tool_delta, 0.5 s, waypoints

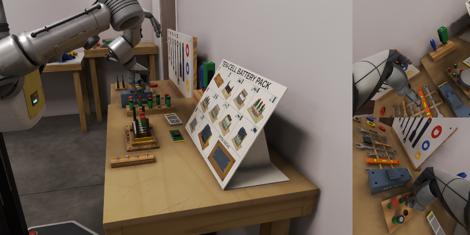R -177 354 1247, 0 100 0, 62 0 79, 13, tips 15 30 134, 16 72 135, 7 47 80, -11 43 71. L -151 122 1405, 0 100 0, -98 0 -21, 104, tips 9 10 133, 25 -112 135, 6 -113 135, -11 -113 131. Base. Camera 448, -1 36 93, 100 2 0

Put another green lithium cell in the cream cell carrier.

R499500524500500500501t501500500i501499500m500500500r500500500 L500500500500500500500 B500500500
